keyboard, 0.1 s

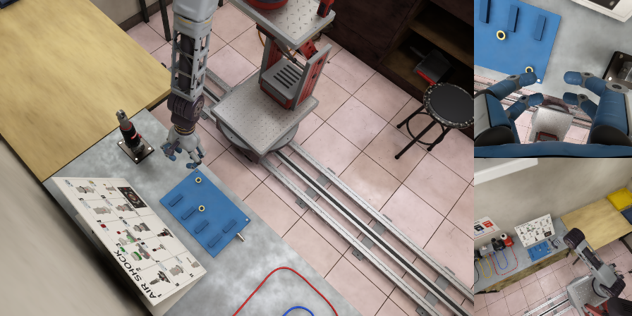R -118 1014 473, -10 97 -21, -90 0 44, 37, tips 18 -30 132, 18 23 131, -18 23 131, -18 -23 131. Base. Camera 1907, 5 90 43, 100 -6 0

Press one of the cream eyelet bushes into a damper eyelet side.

> d6 f7 s7 i2 q1 l1 x8 thumb 0 2 0
